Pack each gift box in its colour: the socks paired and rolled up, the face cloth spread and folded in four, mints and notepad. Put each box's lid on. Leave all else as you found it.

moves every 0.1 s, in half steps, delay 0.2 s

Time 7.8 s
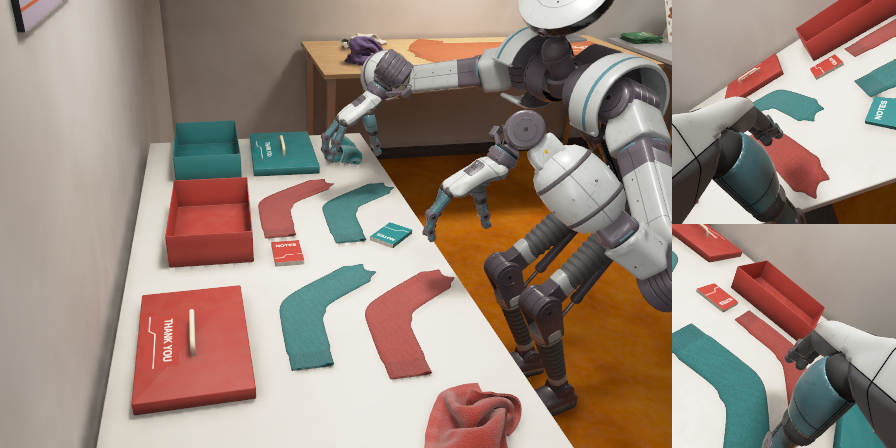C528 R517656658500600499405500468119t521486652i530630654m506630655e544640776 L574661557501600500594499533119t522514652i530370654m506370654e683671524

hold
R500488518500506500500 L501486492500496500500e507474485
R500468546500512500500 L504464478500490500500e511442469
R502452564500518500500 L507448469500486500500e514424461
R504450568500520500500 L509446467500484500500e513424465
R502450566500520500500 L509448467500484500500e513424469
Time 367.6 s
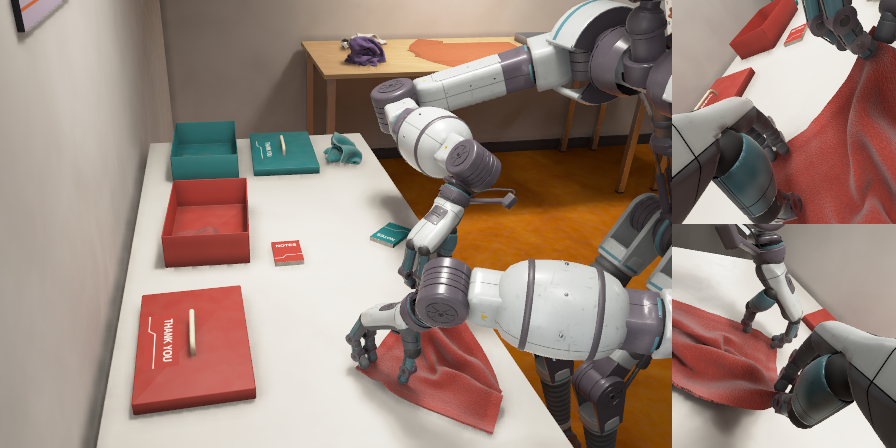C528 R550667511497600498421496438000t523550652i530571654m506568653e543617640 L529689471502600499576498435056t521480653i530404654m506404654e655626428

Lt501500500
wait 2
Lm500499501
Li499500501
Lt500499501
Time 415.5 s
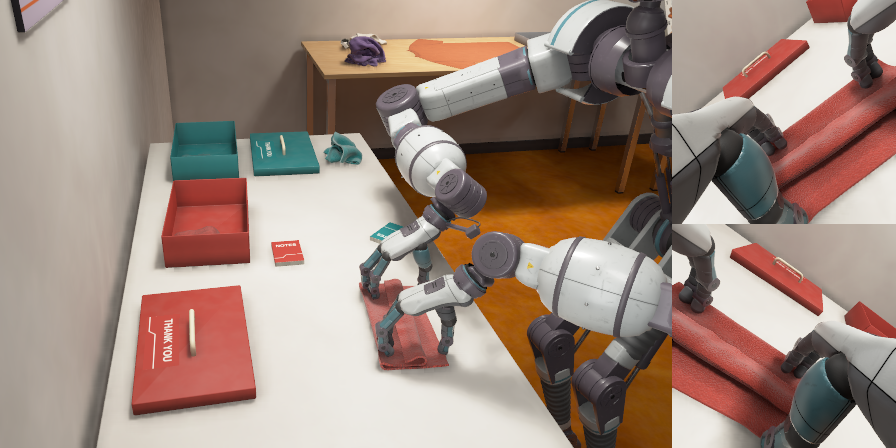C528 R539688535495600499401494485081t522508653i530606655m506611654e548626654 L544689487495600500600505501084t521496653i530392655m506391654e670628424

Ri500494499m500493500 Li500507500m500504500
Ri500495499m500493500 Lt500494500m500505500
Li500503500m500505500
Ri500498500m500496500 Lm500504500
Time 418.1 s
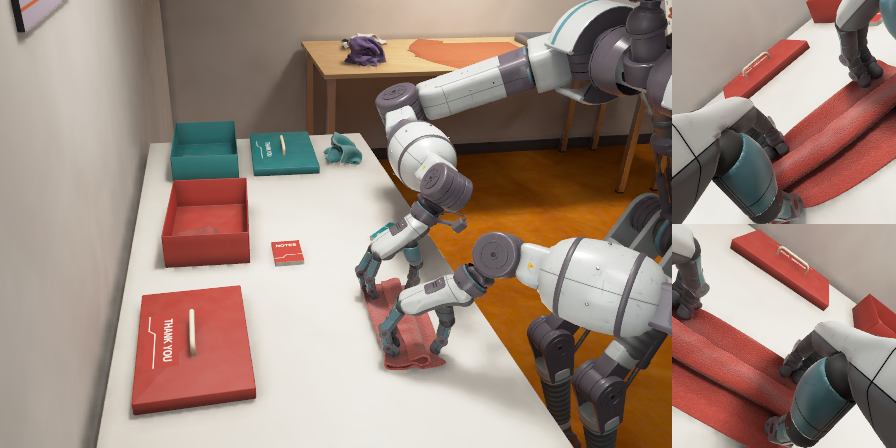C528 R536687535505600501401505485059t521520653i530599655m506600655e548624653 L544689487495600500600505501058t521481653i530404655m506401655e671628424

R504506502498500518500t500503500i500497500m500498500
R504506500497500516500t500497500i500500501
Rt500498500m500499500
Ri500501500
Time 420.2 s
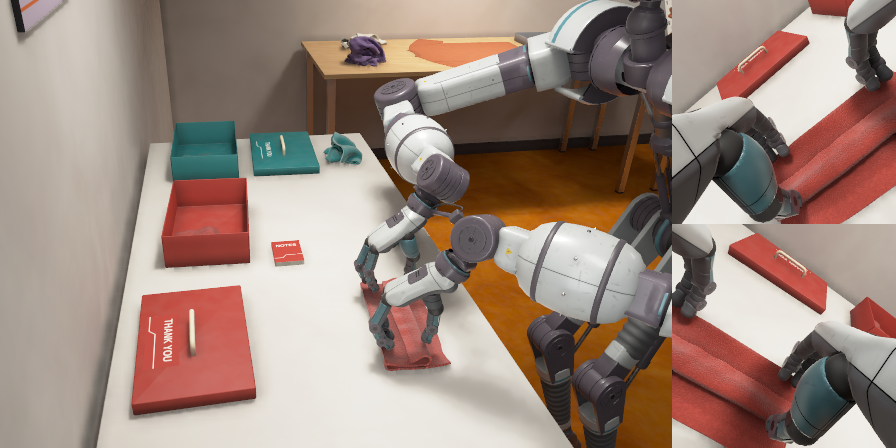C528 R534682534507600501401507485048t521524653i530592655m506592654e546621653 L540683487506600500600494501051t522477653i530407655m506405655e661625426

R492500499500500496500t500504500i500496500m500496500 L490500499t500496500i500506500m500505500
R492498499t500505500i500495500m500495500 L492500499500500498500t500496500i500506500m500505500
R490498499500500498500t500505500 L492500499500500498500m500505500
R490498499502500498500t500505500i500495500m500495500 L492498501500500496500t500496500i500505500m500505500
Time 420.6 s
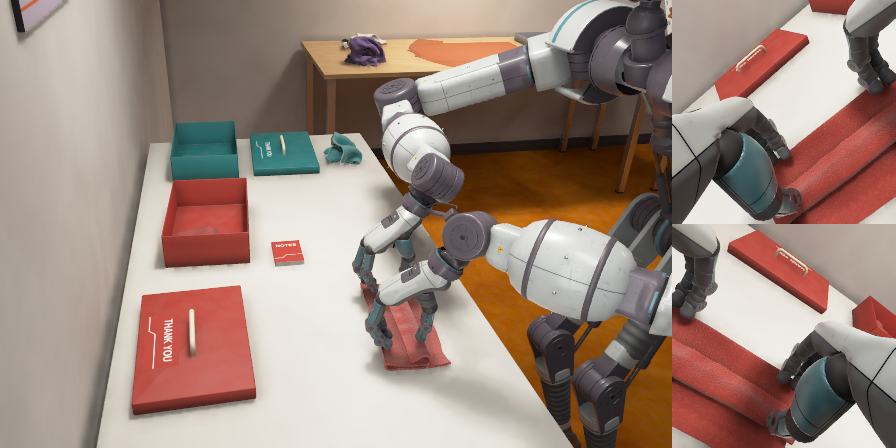C528 R532682534509600501402509485039t522528654i530586655m506587654e546621653 L538683487509600500600491501042t522474653i530413655m506411655e658625426

R490500499502500496500t500502500i500499500m500499500 L490500501t500496500m500505500
R492502499t500508498i500494499m500497499 L490502501500500498500t500495500m500504500
R496508498500500496500t500502500i500499500m500499500 L494508499500500496500t499495500
R500512500500500496500t500504499i500497499 L498510500499500494500t500498500i500502500
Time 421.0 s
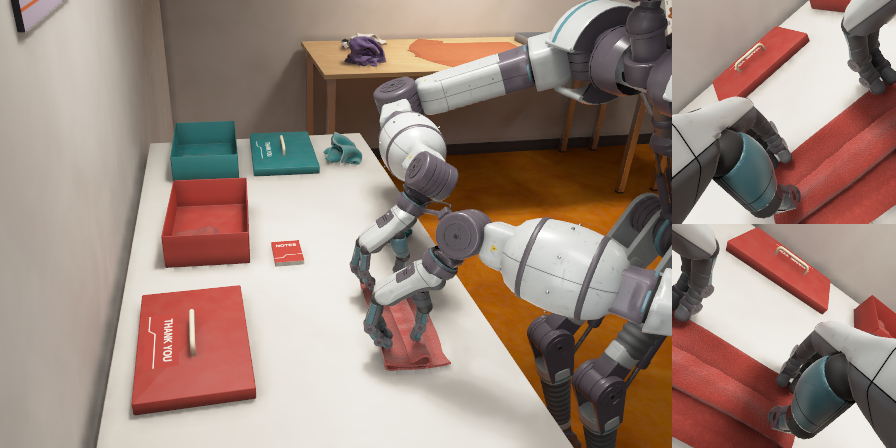C528 R530681534511599502402511485028t522533654i530582655m506582654e546620653 L536683487511599500599489501032t522470653i530419655m506417655e656625427

R500514500501500494500t499497501i500501501m500501501 L500514500499500494500t500494499i500504499m500503499
R498514500501500494500t500499500i500501500m500500501 L500514500500500496500t500498500i500499500m499500500
R498514498500500496500m500499500 L498514500500500496500i500498500m500499500e490498503
R500512500500500496500t500498500i500503500m500501500 L500514500502500496500t500503500i500495500m500496500
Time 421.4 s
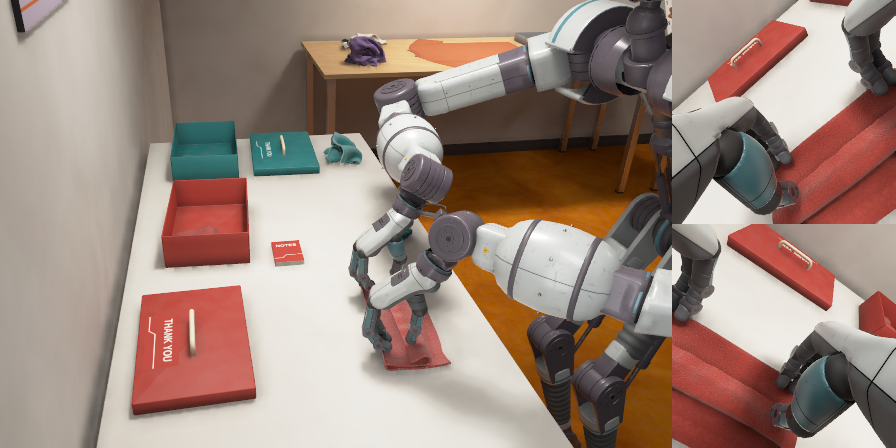C528 R530684534514599502402514485023t522537653i530579654m506581654e546621652 L536685487514599500599486501024t522465653i530422655m506420654e653626428

R502506502 L502506500
R504502502500500502500t500498500m500503500e498496500 L506502499500500500500
R506500499t500497500i500504500m500504500e498494500 L506500499498500502500t500504500i500496500m500497500
R506500499500500502500t500498500i500503500 L506502499
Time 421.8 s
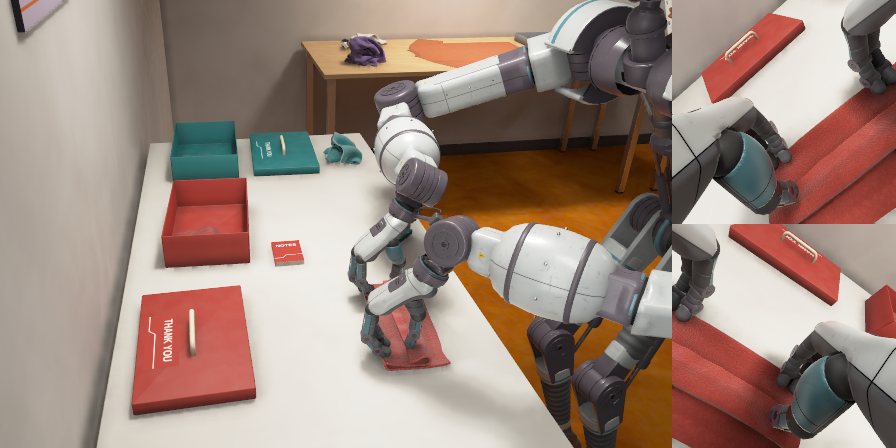C528 R530686534517598502403517485027t521534653i530582655m506582655e547622652 L536687487517599501599483501027t522465653i530418654m506418654e652626429

R506502501500500502500t500496500i500506500m500505500 L506502499500500502500t500505500i500494500m500495500
R506502501500500502500t500498500i500503500m500501500 L506502501500500504500t500502500m500498500
R506500501498500502500t500495500i500506500m500504500 L506500501t500504500i500494500m500495500
R506500501498500504500t500498500i500504500m500502500 L506500499500500502500m500496501
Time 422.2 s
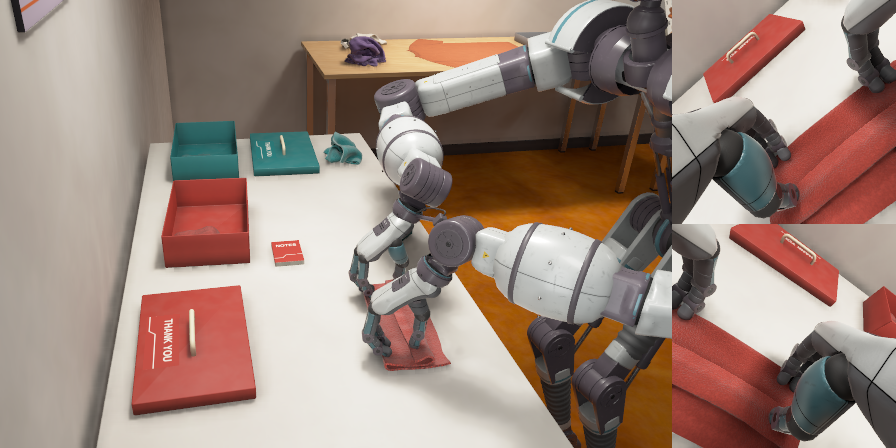C528 R531686534515599502402515485034t521532653i530586655m506586655e546622652 L537687487515599500599485501035t521469653i530414654m506414654e654626428

R506502501t500495500i500507500m500506500 L506500499500500502500t500505500i500494500m500494500
R504500500500500502500t500498500i500504500m500503500 L506500499500500502500i500496501m500496501
R504500500500500502500t500495500i500506500m500506500 L504502500500500502500t500505500i500494500m500493500
R506500499500500502500i500503500m500504500 L504502500500500502500i501496500m500495500
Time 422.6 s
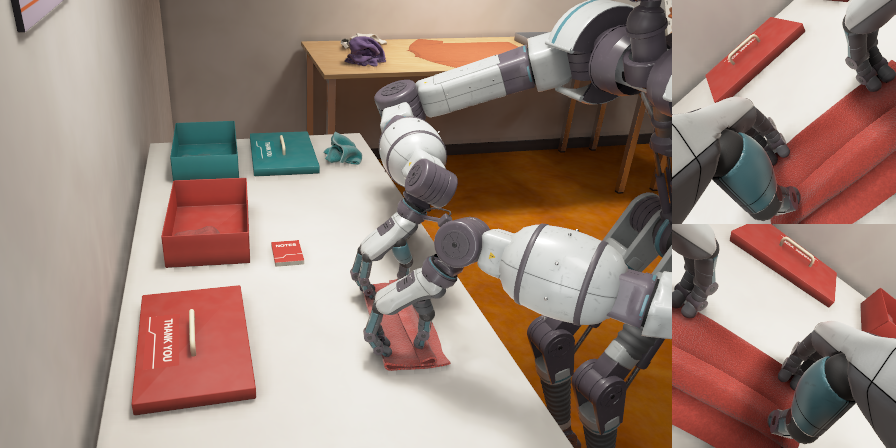C528 R532686534513599502402513485042t521528653i530591654m506590655e547622653 L538687487513599500599487501044t521473653i530408654m506409654e656626428

R506502501500500502500t500493500i500506500m500506500 L506502499500500502500t500505500i501494500m500493500
R506502501500500502500t501495500i500503500m500503500 L506500499500500502500t500503500m500496500
R506502501500500502500t501493500i500506500m500506500 L506500501500500502500t500505500i500494500m500494500
R504500502500500502500t500497500i500504500 L506500501500500504500
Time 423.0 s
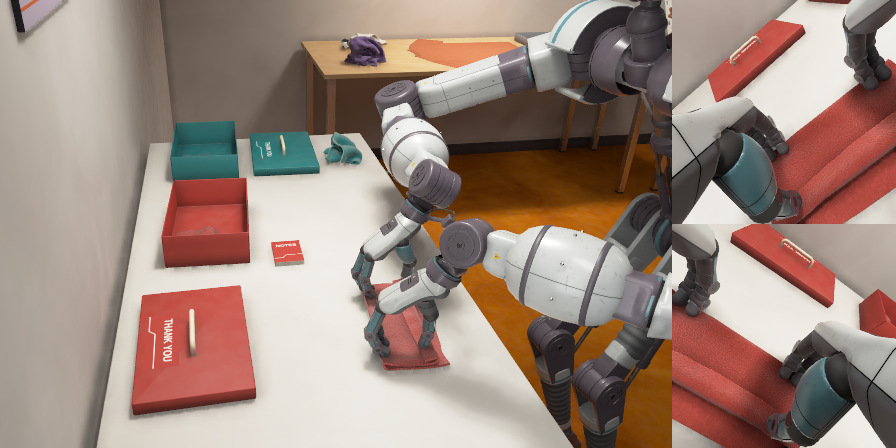C528 R533686534511599502402511485053t521523653i530596654m506595654e547622653 L539687487511599500599489501055t521478653i530403654m506403654e658626427

R504500502498500502500t500496500i500506500m500507499 L506502499t500505500i500495500m500494500
R506500499498500502500t500498500 L504500500500500502500
R506502499500500502500t500496500i500505500m500506500 L504500500500500502500t500504500i499496500m500495500
R506502501500500502500i500500501m500500501 L506502499500500502500t500503500i499497500
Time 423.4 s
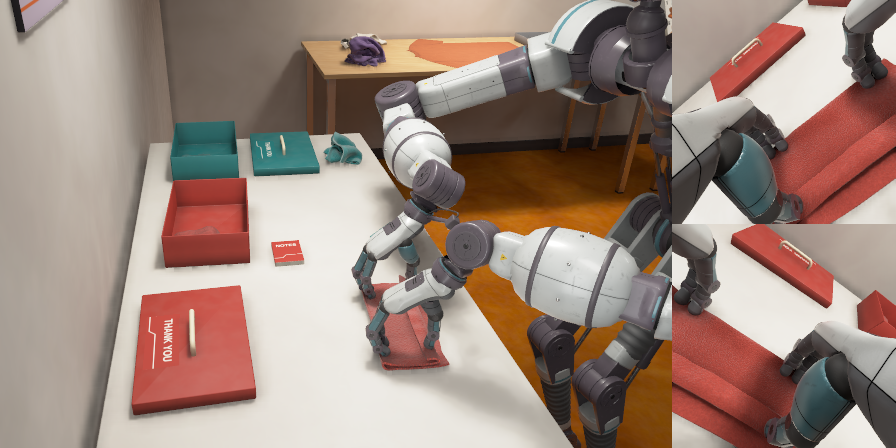C528 R535686535509600501402509485064t521517653i530602654m506601654e547623653 L541687487509600500600491501066t521483653i530397654m506397654e660626426

R506502501500500502500t500495500i500501500m500501501 L506502499500500502500t500504500i500499500m500499500
R504502502500500502500 L506500499t500504500
R504502500500500502500t500496500i500503500m500503500 L504502500500500502500t500504500i500499500m500499500
R506502499t500498500i500502500m500502500 L504502502m500499500
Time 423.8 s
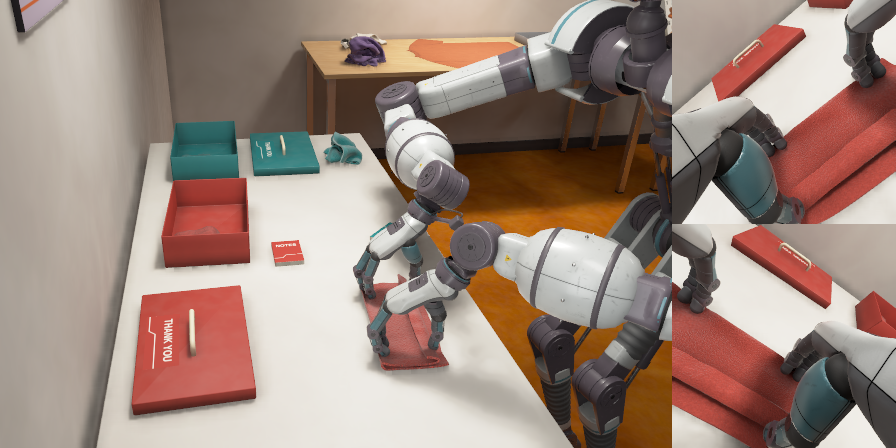C528 R536686535508600501401508485072t521513653i530605655m506605654e547623653 L542687487507600500600493501074t521487653i530393655m506393654e662626426

R506500501500500502500t500496500i500503500m500504500 L506502501t500504500i500498500m500498500
R504500502t500498500i500501500 L506500499500500502500t501502500i500499500m500499500
R504502502t500496500i500504500m500505500 L504500500t501504500i500497500m500496500
R506500499500500502500t500498500i500501500m500503500 L504500500t500502500i500498500m500498500
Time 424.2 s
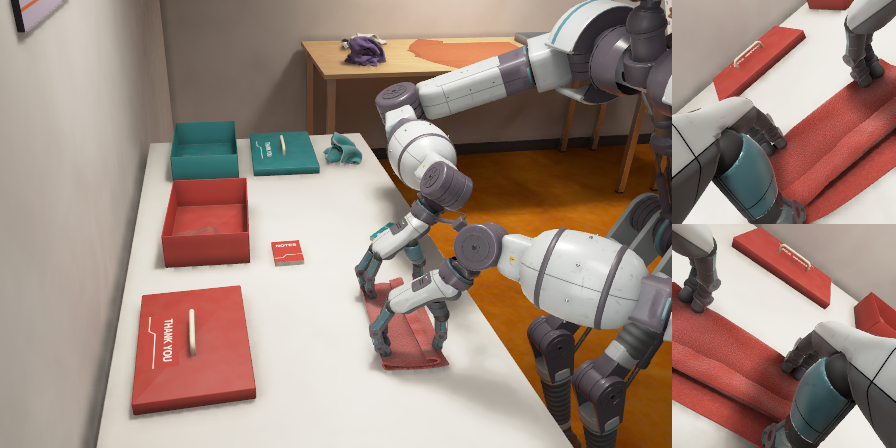C528 R537686535506600501401506485078t521509653i530608655m506608655e548624653 L543688487506600500600494501079t521491653i530392655m506392654e663626425

R506500499t500495500i500504500m500506500 L504502500t500505500i500496500m500496500
R504502500t500498500i500502500m500503500 L506502499500500502500t500502500i500499500m500499500
R504502502498500500500t500495500i500504500m500504500 L506500499t500504500i500496500m500496500
R504498502498500502500i500503500 L506498499500500502500t500503500m500496500
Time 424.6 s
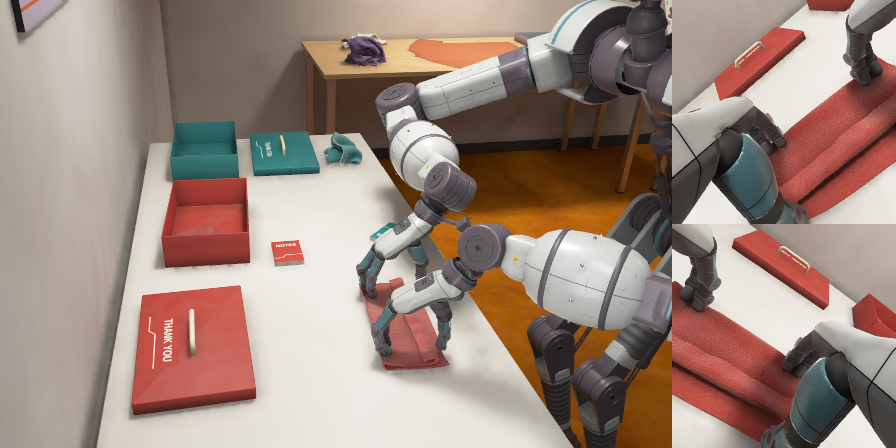C528 R538686535505600501401505485086t521506653i530611655m506613654e548624653 L544688487505600500600495501086t521495653i530389655m506389654e665626425

R504490502i500503500e496492498 L504492502500500502500m500497500
R504482500500500502500i500501500e494488497 L504484502500500502500
R502480500500500502500m500499500e494490499 L504480500500500502500
R504480500500500504500e496492498 L504480500500500502500
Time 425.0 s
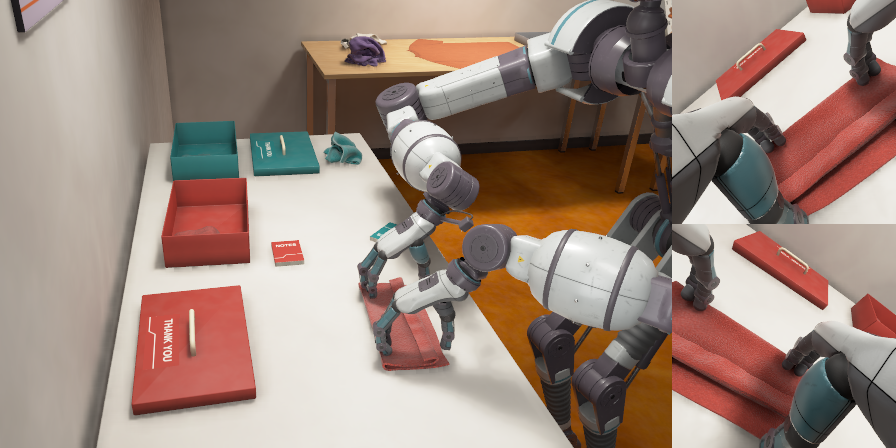C528 R539685535504600500401504485094t521501653i530615655m506616654e548624654 L545687487503600500600497501093t521498653i530385655m506385654e667626424

R504480502 L504480500500500502500
R502482500500500502500 L502480500498500502500
R500492500
L500498500500500502500
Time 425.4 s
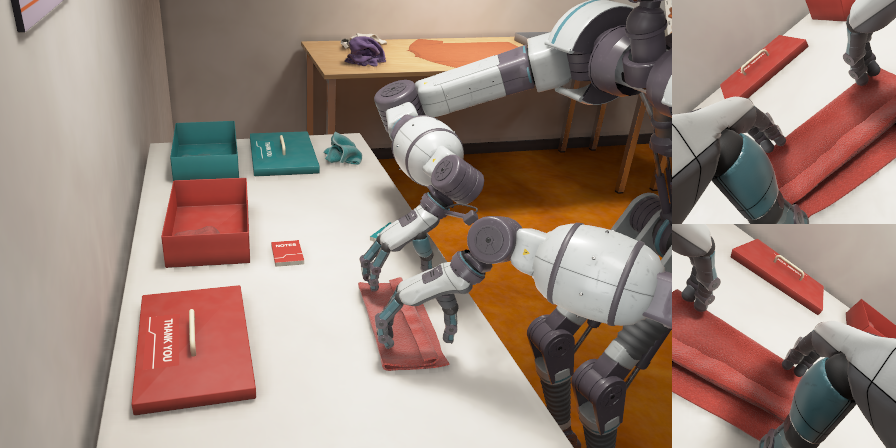C528 R540681535501600500401501485094t521501653i530615655m506616654e547622653 L545682487502600500600498501094t521499653i530385655m506384654e668624423

R500500500
hold
Rt500503500i500498500m500498500 Lt500498500i500502500m500503500
R496500500i500499500m500499500 L496500500t500496500m500501500
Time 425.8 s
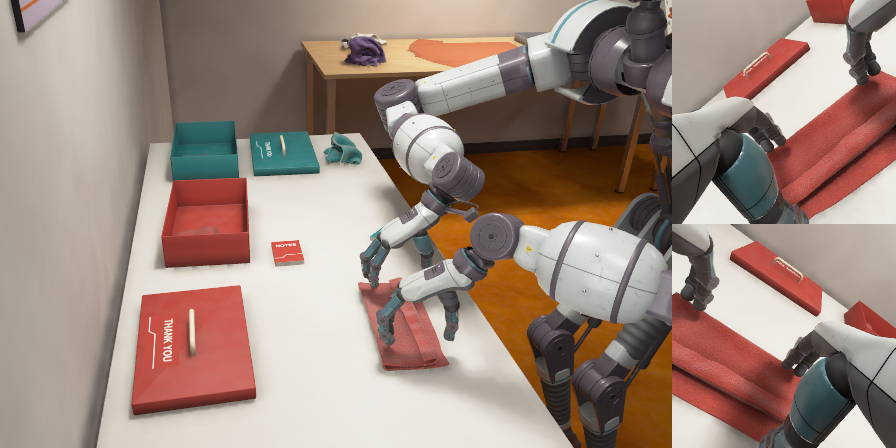C528 R540680535501600500401501485094t521501653i530615655m506615655e547622653 L546681487500600500600500501094t521499653i530385655m506384654e668624423

R494502499t500509501i500496501m500497500 L494502501t500498500i500501500
R492502499t500502500i500499500m500498500 L494502501500500498500t500496500i500503500m500503500
R492502499t500504500i500497500m500495500 L494502499t500495500i500505500m500505500
R492500499t500502499m500495500 L494500499i500505500m500505500
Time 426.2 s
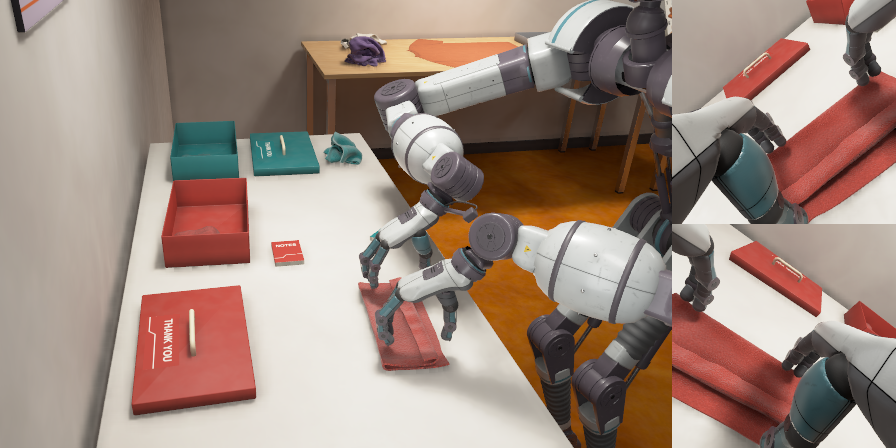C528 R539680535501600500401501485086t521506654i530613655m506613655e547622653 L545681487501600500600499501090t521496653i530387655m506386654e668624423

R492502499t500504500i500497500m500495500 L494500499t500495500i500505500m500505500
R494502499t500504500i500497500m500495500 L494500501t500496500i500505500m500505500
R494502499t500505500i500495500m500495500 L494502501t500495500i500505500m500505500
R492500499i500497500m500495500 L494502501t500496500i500505500m500505500
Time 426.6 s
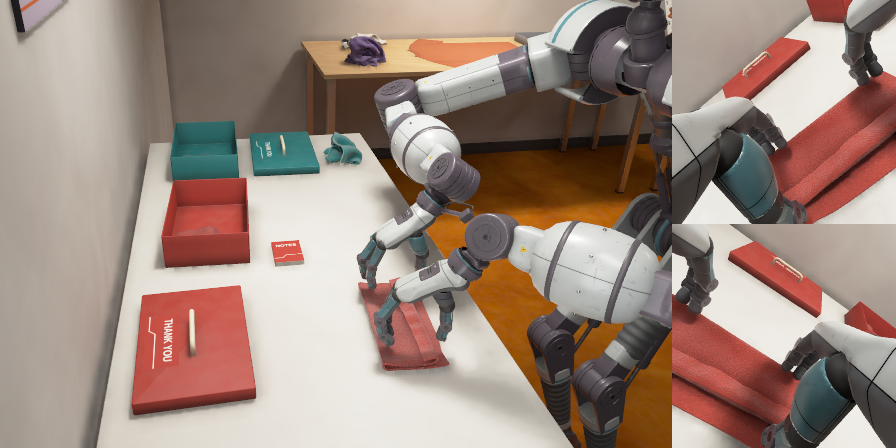C528 R537680535501600500401501485079t521509653i530610655m506608655e546622653 L544682487501600500600499501078t522490653i530393655m506392654e666625424

R492500499t500504500i500495500m500495500 L494502501t500495500i500505500m500505500
R494502499t500504500m500495500 L494500501t500496500i500504500m500505500
R494502499500500498500t500504500i500495500m500495500 L494500499t500496500i500505500m500505500
R492502501t500504500i500496500m500495500 L494502499t500496500i500504500m500505500
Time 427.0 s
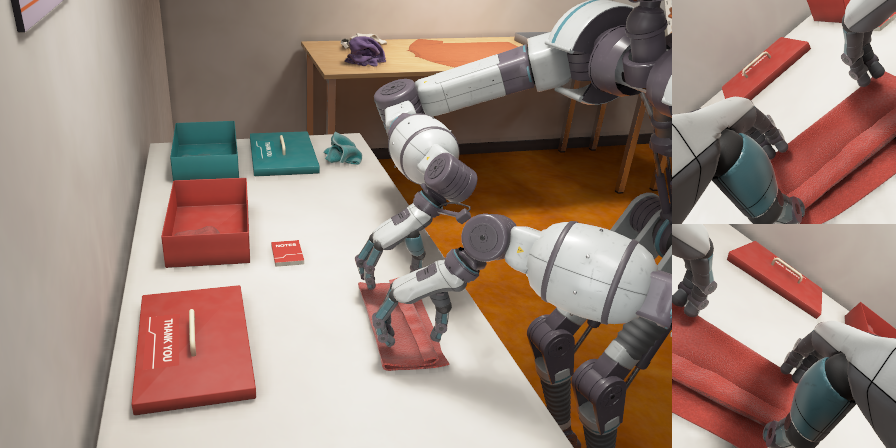C528 R535681535501600500401501485067t522515653i530604655m506601655e546622653 L542682487501600500600499501065t522484653i530400655m506399654e665625424

R492502501t500504500i500494500m500495500 L494502501t500496500i500505500m500505500
R492502499m500495500 L494502501t500496500i500504500m500505500e492494499
R492502499t500503500i500495500m500495500 L494500501500500498500t500496500i500505500m500505500e492494499
R494500499t500503500i500494500m500496500 L494502499t500496500i500504500m500504500
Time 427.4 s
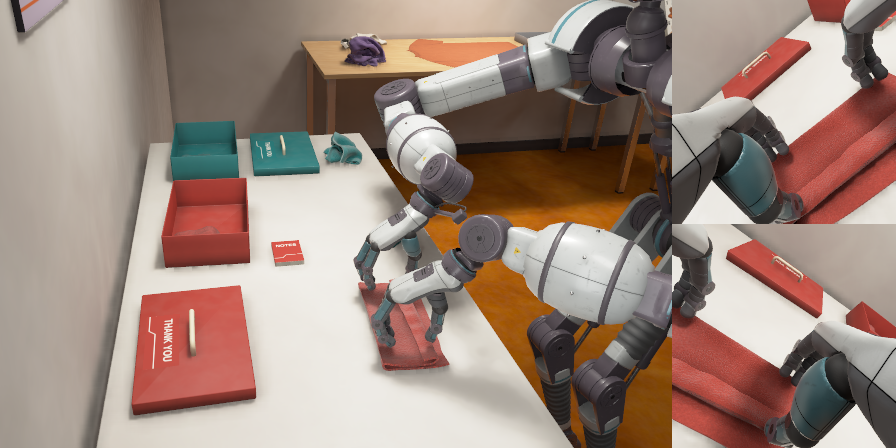C528 R534681535502600500401502485058t522519653i530599655m506595655e546622653 L541682487501600500600499501056t522481653i530405655m506405654e664626425

R494500499t500504500i500494500m500495500 L494502501t500496500i500505500m500505500
R494502499t500504500i500494500 L496502500t500496500i500504500
R492502499t500505500i500494500m500495500e498492498 L494500501t500496500i500505500m500505500
R492502499i500494500m500496500 L494502501t500496500i500504500m500504500
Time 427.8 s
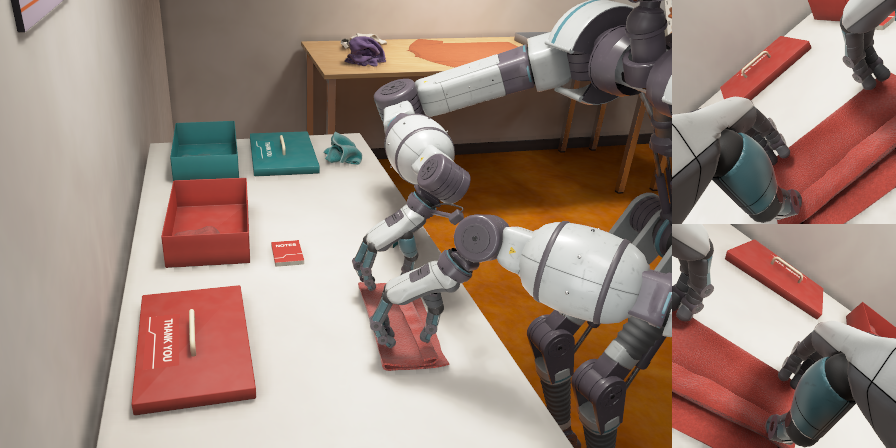C528 R532681534502600500401502485048t522523653i530592655m506589655e546621653 L540683487502600500600498501045t522476653i530411655m506411654e663625425

R492500499t500505500i500493500m500495500 L494502499t500496500i500505500m500504500
R494502499m500496500 L494504499t500496500i500504500m500504500
R492500499t500506500i500494500m500495500 L494500501t500496500i500505500m500504500
R492502499 L494500503t500496500i500504500m500504500
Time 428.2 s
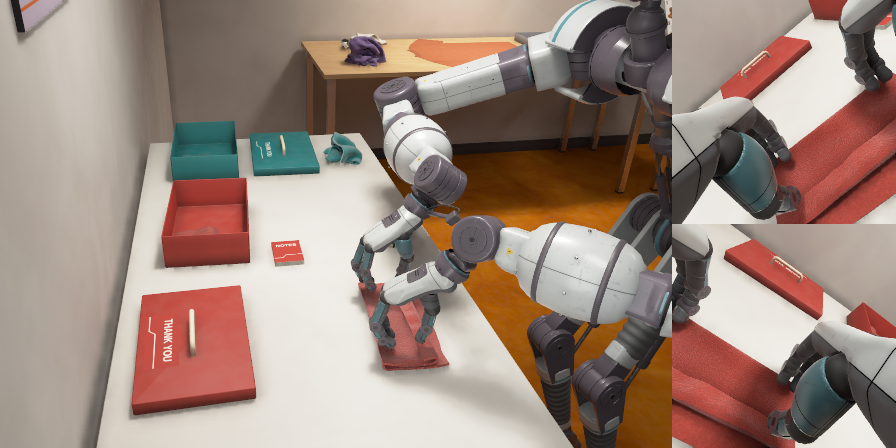C528 R531681534502600500401502485036t522528653i530584655m506584655e546620653 L539683487502600500600498501035t522471653i530416655m506416654e662625425

R492502499500500498500t500506500i500495500m500495500 L494500501t499494500i500505500m500505500
R494502499 L494502501t499496500m500504500
R494502499t500504500 L494504499t500496500m500503500
R496508500t500504500 L498508498500500498500t500496500
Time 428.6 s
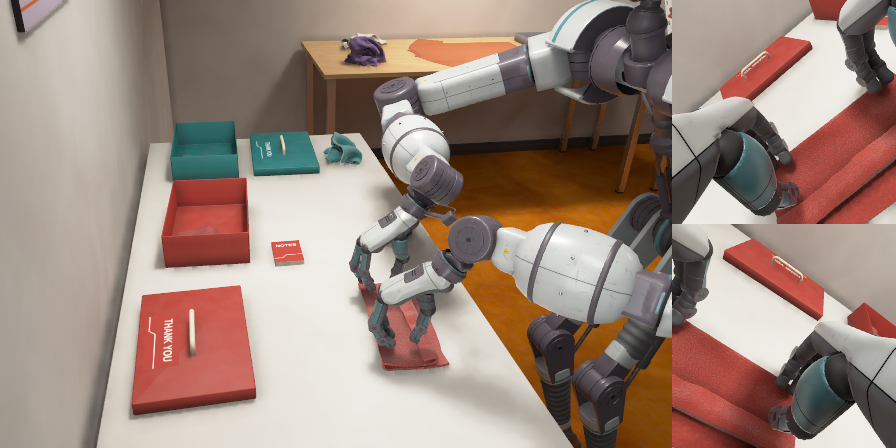C528 R529682534503600500401503485023t522535653i530578655m506578655e546620653 L537683487502600500600498501023t521465653i530422655m506422654e660626426

R498514500500500498500t500504499i500497499m500498499 L500512500500500496500t500498500i500502500
R500516500t500507498i500494498m500497499 L500516500t500501500i500501500
R500516500500500496500t499501500i501500500m499500500 L498516500500500498500t500499500
R500516500t499500500i500501500m500501500 L498516500500500498500t500494499i500503499m500502500
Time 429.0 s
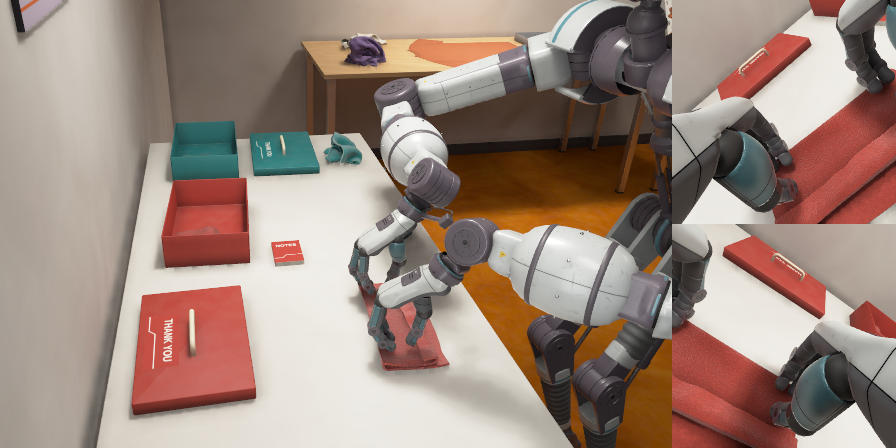C528 R528684534504600500401504485017t522539653i530575655m506576654e546621653 L537685487504600500600496501019t521462653i530424655m506423654e660626426

R500512500502500498500t500500501i500501500m500501500 L500514500500500498500t501492498i500504498m500502499
R502508500t501500500i500501500m500501500 L504508500t500496499i500502499m500500499
R504502502500500500500t500497500i500504500m500503500 L506502499t500503500i500496500m500497500
R506500501t500494501i500506501m500505501 L506500499t499509501i500492501m500494501
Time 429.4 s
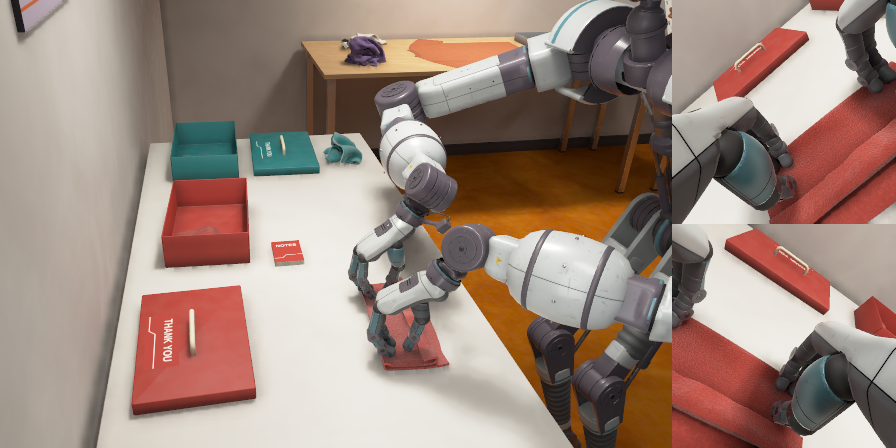C528 R528687534506600501401506485015t521540653i530575654m506576654e547623653 L537688487506600500600494501011t522457652i529427653m506425654e659627427

R506500501t500497501i500504501m500503501 L506500501t500507501i500493501m500496501
R506502501t500495500i500506500m500505500 L506500501t500507501i500491501m500493501
R506502501500500502500t500498500i500504500m500503500 L506500499t500503501m500496501
R506502499t500495500i500507500m500506500 L504502500t500505500i501492500m500493500
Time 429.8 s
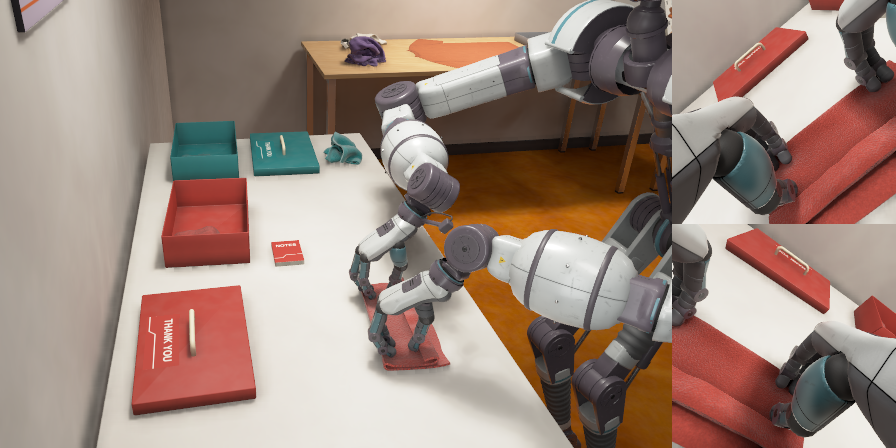C528 R530687534506600501401506485024t521536654i530580655m506580655e547623653 L538688487505600500600495501024t521464653i530420654m506420654e660627427

R506500499t500498500i500504500m500503500e496496498 L504502500500500502500t500502500i501496501m500496500
R506500501t500495500i500507500m500506500 L506500499t500505500i501494501m500493500
R504500502t500498500i500504500m500504500 L506500499t500503500m500496500
R504500500t500495500i500507500m500506500 L504500500t500506500i500494500m500494500
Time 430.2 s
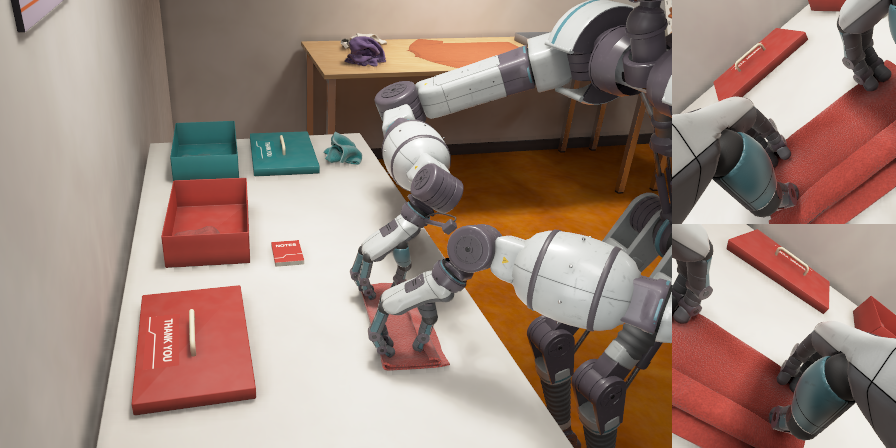C528 R531687534505600501401505485033t521532653i530585654m506585654e547623653 L539688487504600500600496501035t521468653i530413655m506413654e661628427

R504502500t500497500i500504500 L506502499t500503500i500497500m500497500
R504502502500500502500t500494500i500507500m500507500 L506502499t500505500i499494499m500495500
R504500502t500497500i500504500m500504500 L504502500500500502500t500503500i499497499
R504500502t500494500i500507500m500507500 L504500502t500506500i499494499m499494500
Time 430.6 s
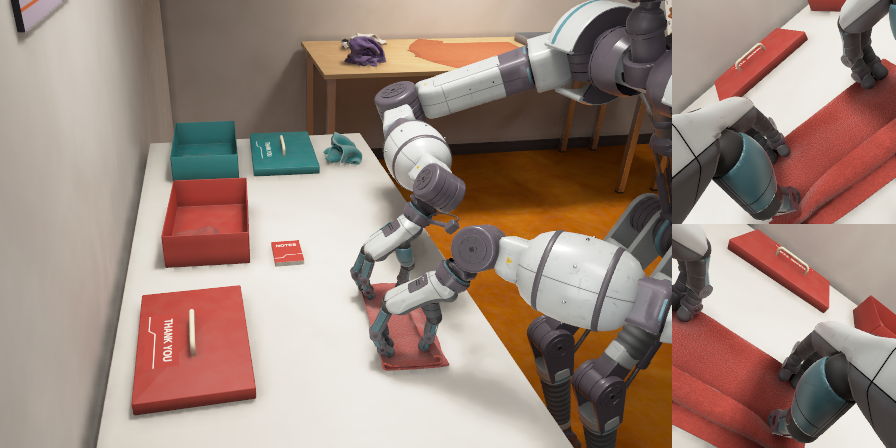C528 R532687534504600501401504485044t521528653i530592654m506592654e547623653 L541688487504600500600496501046t521473653i530407655m506407654e663627426

R506500499t500496500m500504500 L506500501t500504500i500496500m499496500
R506502499t500494500i499507500m500507500 L506502499t500506500i500494500m500493500
R506502499m500504500 L506502499i500500501m500496500
R506500501498500502500t500494500i500507500m501506500 L506500499t500506500i500498500m500494500
